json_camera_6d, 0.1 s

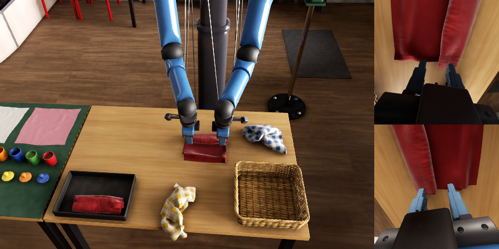R 12 55 1460, 5 54 84, -7 84 -53, 42. L 156 61 1445, 6 53 84, 9 -84 53, 40. Base. Camera 1156, -3 -70 -72
{"right": {"position": [0.012, 0.055, 1.460], "rotation": [0.996, 0.035, -0.084, -0.074, 0.843, -0.532], "gripper": 0.042}, "left": {"position": [0.156, 0.061, 1.445], "rotation": [-0.994, -0.046, 0.098, 0.091, -0.845, 0.527], "gripper": 0.040}, "base": [0.000, 0.000, 0.000]}

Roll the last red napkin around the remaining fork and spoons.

{"right": {"position": [0.011, 0.064, 1.445], "rotation": [0.996, 0.034, -0.085, -0.079, 0.778, -0.623], "gripper": 0.042}, "left": {"position": [0.155, 0.069, 1.430], "rotation": [-0.994, -0.045, 0.098, 0.096, -0.781, 0.618], "gripper": 0.040}, "base": [0.000, 0.000, 0.000]}
